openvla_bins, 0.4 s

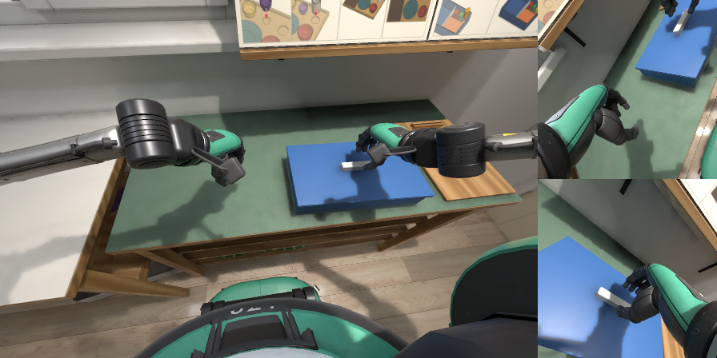R 245 -57 494, -2 40 92, -8 -91 40, 38, tips 15 20 125, 21 72 125, 4 73 126, -13 73 122, -28 75 109. L -84 -15 434, -3 54 84, -45 74 -50, 25, tips 15 -19 124, 15 -75 126, 6 -44 74, -10 -40 66, -21 -39 59. Base. Head -8 49. Camera 504, 2 -54 -84

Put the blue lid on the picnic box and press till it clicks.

182 111 107 128 128 128 96 128 128 128 128 128 128 128 128 128 128 128 128 128 128 128 128 128 128 128 128 128 66 128 128 128 128 128 128 128 128 128 128 128 128 128 128 128 128 128 128 128 128
